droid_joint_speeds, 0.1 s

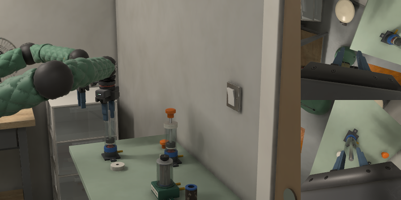R joints 122 45 -114 109 -70 82 110, 730 -204 180, 0 0 -100, 79 61 0, 34. L joints 105 33 -90 110 -76 92 -102, 679 20 184, 0 0 -100, 0 -100 0, 38. Torso joints 545. Camera 156 -1962 724, 39 89 -25, 91 -40 -2

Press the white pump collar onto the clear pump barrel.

[0.04, 0.00, 0.03, -0.03, 0.05, 0.06, -0.02, 0.69, 0.00, 0.00, 0.00, 0.00, 0.00, 0.00, 0.00, 0.66, 0.001]
